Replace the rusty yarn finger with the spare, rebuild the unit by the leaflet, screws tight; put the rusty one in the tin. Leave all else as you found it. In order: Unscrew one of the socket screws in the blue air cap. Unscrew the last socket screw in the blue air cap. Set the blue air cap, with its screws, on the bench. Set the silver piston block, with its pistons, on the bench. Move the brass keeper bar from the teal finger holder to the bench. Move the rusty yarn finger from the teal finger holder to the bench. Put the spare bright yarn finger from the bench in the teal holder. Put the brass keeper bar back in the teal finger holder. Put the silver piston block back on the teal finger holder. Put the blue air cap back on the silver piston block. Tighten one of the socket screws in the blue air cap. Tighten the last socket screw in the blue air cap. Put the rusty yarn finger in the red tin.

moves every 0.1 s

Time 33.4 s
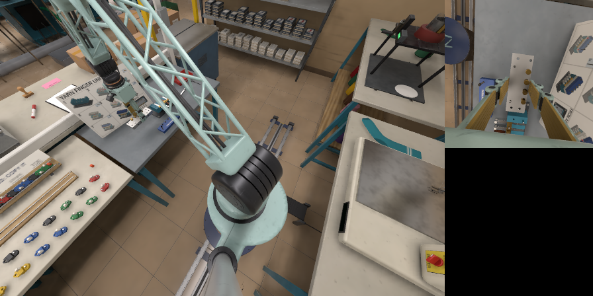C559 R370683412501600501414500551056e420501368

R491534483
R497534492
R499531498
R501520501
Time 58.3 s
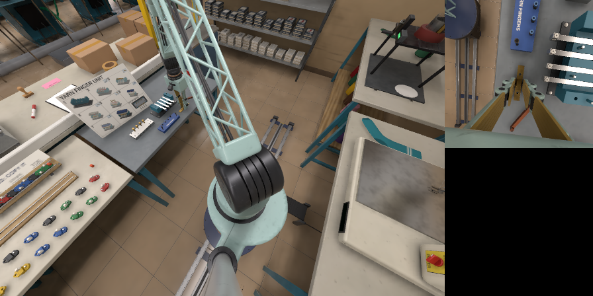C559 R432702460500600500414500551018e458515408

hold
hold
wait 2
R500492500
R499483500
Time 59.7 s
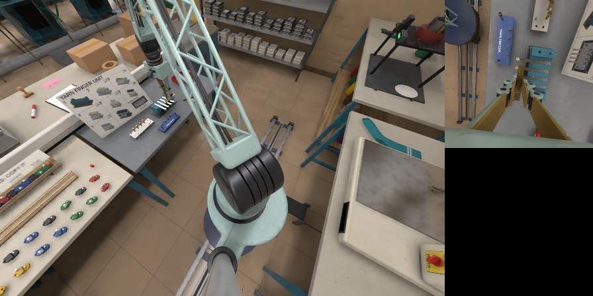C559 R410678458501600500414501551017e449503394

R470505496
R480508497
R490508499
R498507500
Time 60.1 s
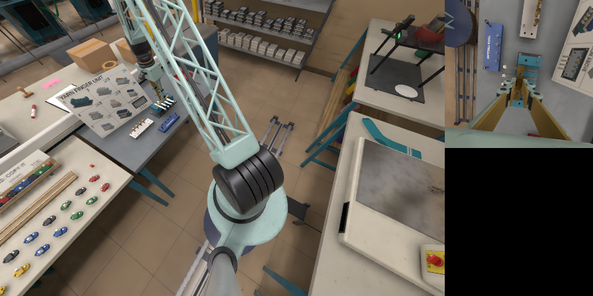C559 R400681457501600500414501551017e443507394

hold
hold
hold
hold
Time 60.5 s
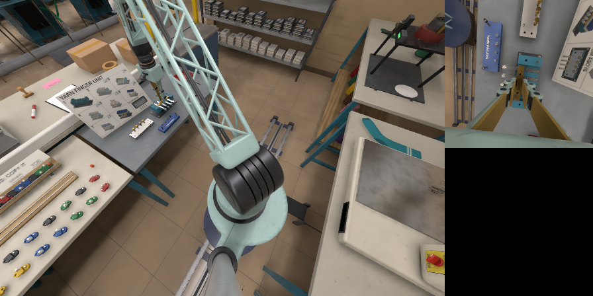C559 R400682457500600500414500551017e443507394

R500502500
R500504500
R500507500
R500508500
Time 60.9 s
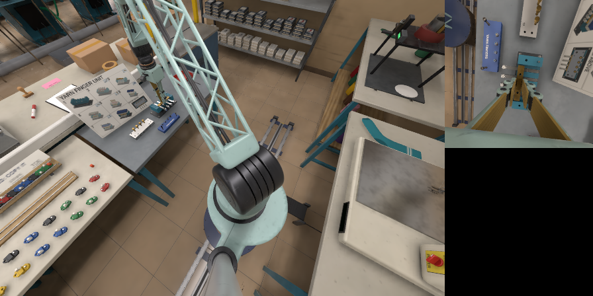C559 R400684457500600500414500551017e443508395

R500508500
R500507500
hold
hold
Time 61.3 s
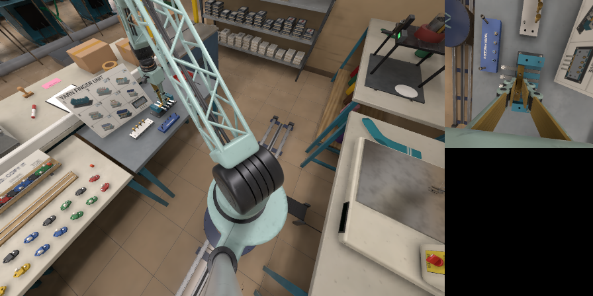C559 R400686457500600500414500551017e442510396

R500501500500500500516
hold
hold
hold
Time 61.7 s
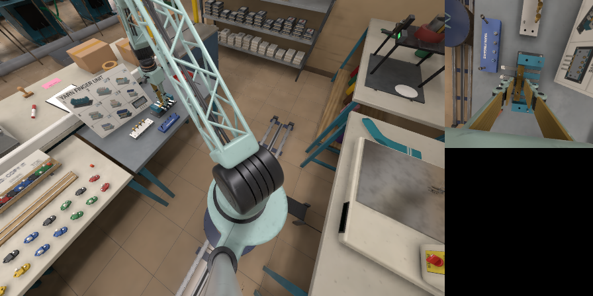C559 R400687457500600500414500551034e442510396

hold
hold
R500492500
R500485499500500500540
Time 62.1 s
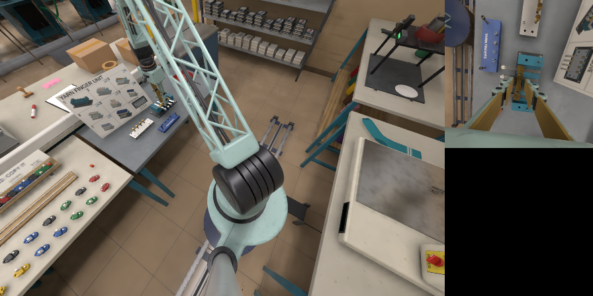C559 R400684457500600500414500551034e442509395

R496483494500500500540
R491487487500500500540
R485491477500500499536
R480492468
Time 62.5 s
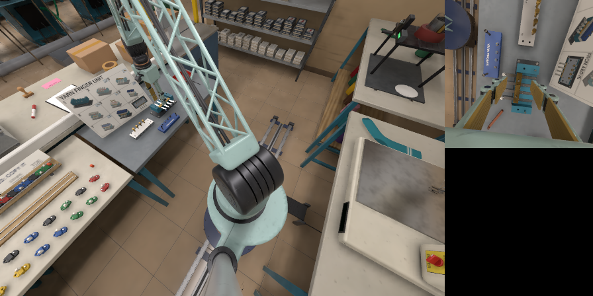C559 R395679449500600500414500551074e441504390

R475495462
R473498460
R473499459
R473501458
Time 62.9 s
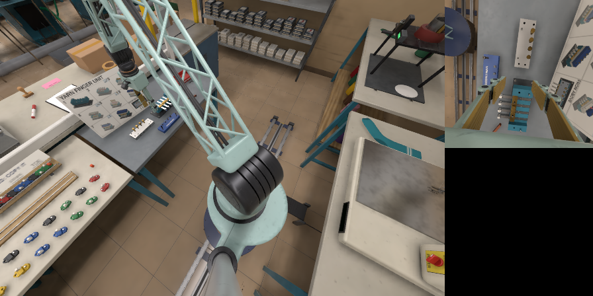C559 R383678431500600501414500551079e433500379

R473504458
R473506459
R474509461
R477512465
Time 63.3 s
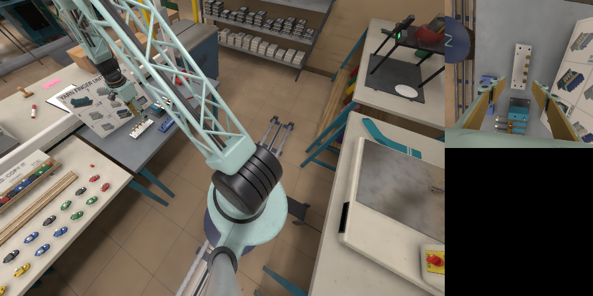C559 R373680416501600501414500551079e423499369

R483516474
R490517484
R496512493
R499506498
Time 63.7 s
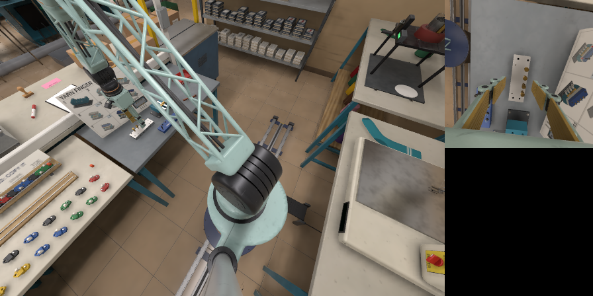C559 R368687408501600501414500551079e417503366

R500502500
hold
hold
hold
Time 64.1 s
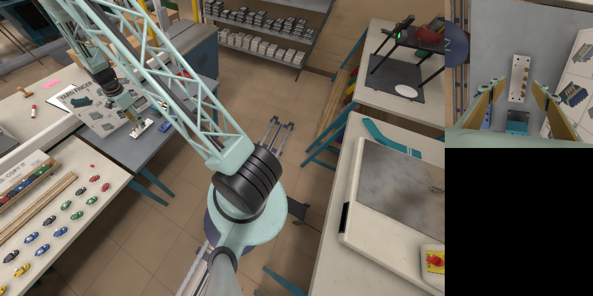C559 R368687408500600500414500551079e417503367

R500511500500500500492
R501522501
R500529501
R500526500500500501500
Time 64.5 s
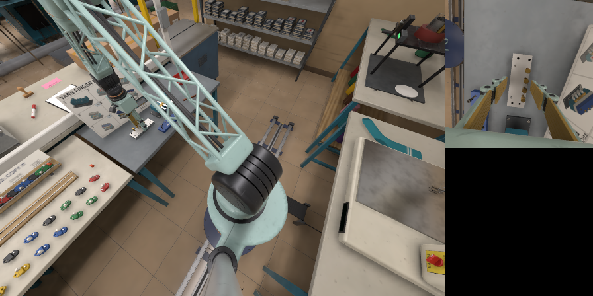C559 R368697408501600500414501551071e414509370

R500519500
R500511500
hold
R500501500
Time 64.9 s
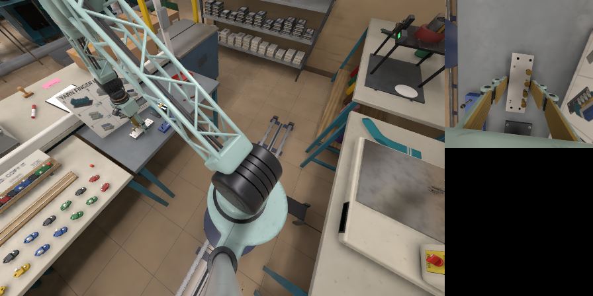C559 R368701408500600500414500551071e412513371

R500500500
R500500500500500500460
R500500500500500500460
R500500500500500500460
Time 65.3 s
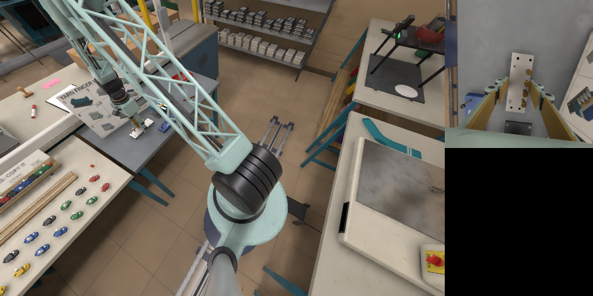C559 R368701408500600500414500551056e412513371

R500500500500500500460
R500500500500500500490
R500500500500500500490
R500500500500500500490
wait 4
R500490500
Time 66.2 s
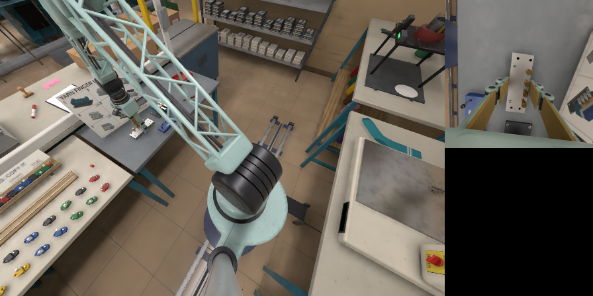C559 R368701408500600500414500551056e413513371

R500479501
R502466504
R505459510
R511457520
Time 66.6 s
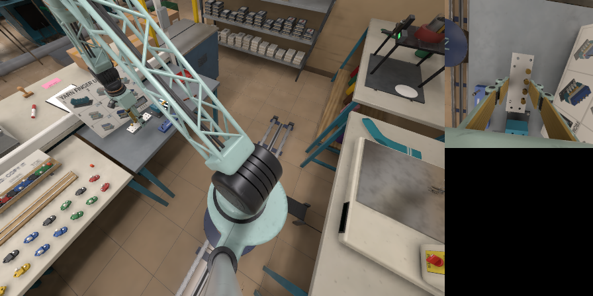C559 R370686411500600500414500551056e418504369

R516461531
R520470539
R521476543
R522482545
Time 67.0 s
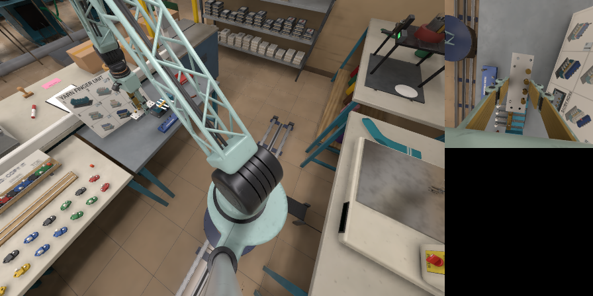C559 R377675425500600499414500551056e429498374

R523487546
R525491546
R524495546
R522499545
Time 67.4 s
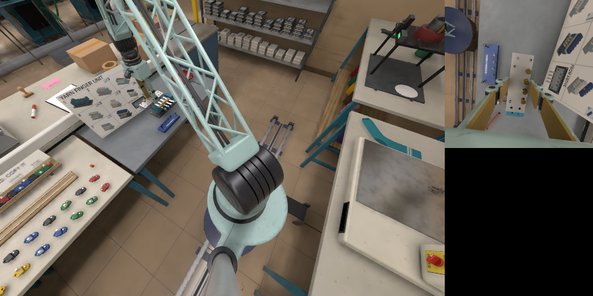C559 R389672448500600498414501551056e438500384

R520502540
R515506530
R511509519
R505511509
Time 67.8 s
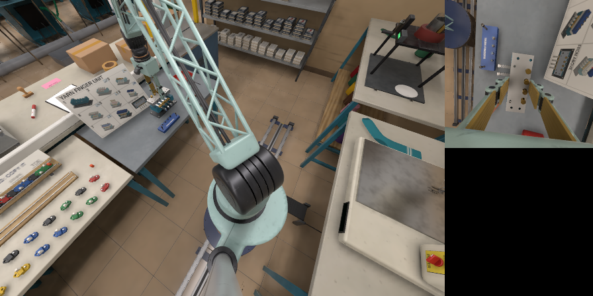C559 R395676460500600499414500551056e443506393

R501509502
R499505499
hold
hold
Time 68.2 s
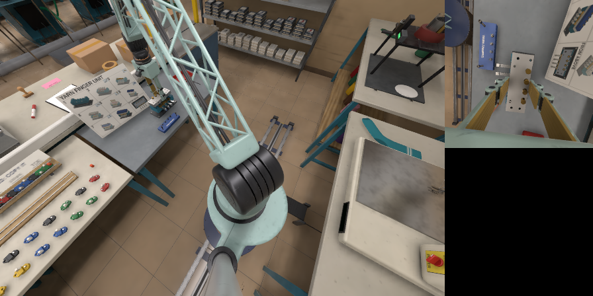C559 R395678460500600500414500551056e442508393

hold
hold
R500500500
R500502500
R500504500
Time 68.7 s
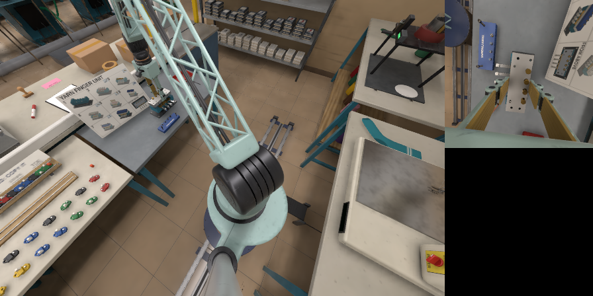C559 R395679460500600500414500551056e442508394

R500505500
R500505500
R500504499
R501501499
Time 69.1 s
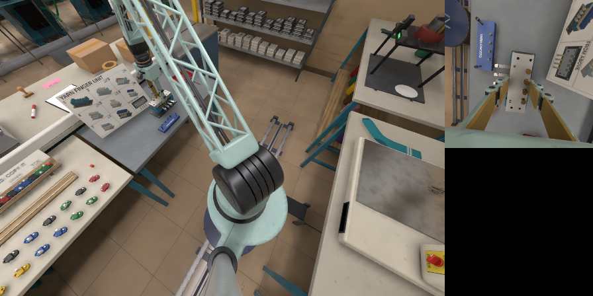C559 R395682460500600500414500551056e441510395

R500499500
hold
hold
R500501500500500500522
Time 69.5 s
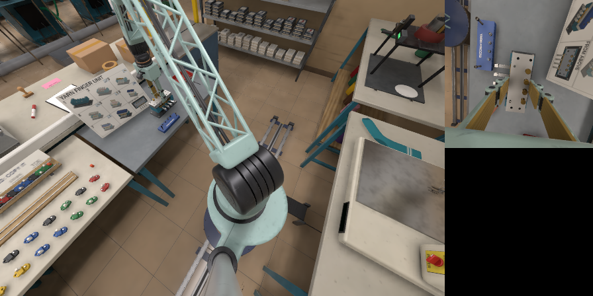C559 R395682460500600500414500551056e441510395

hold
hold
hold
hold
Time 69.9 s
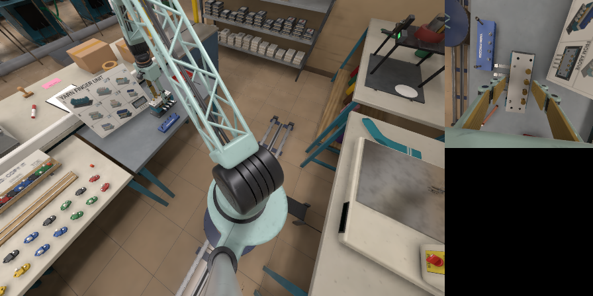C559 R395682460500600500414500551078e441510395

hold
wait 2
R500489500
R501478498
R504473491
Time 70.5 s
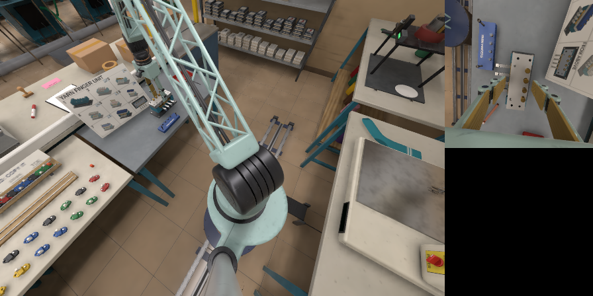C559 R395678460500600500414500551078e442507393

R508478482
R513485469
R518491457
R520498451
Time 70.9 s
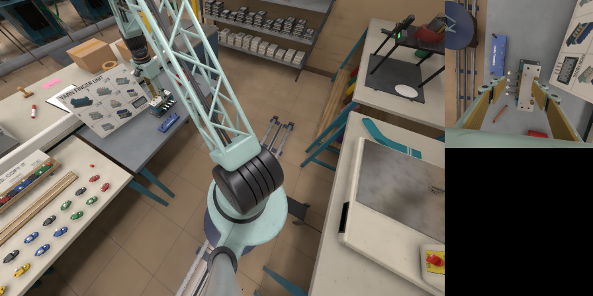C559 R400671447499600501414499551078e445495385

R521505450
R520515453
R518523457
R513529470
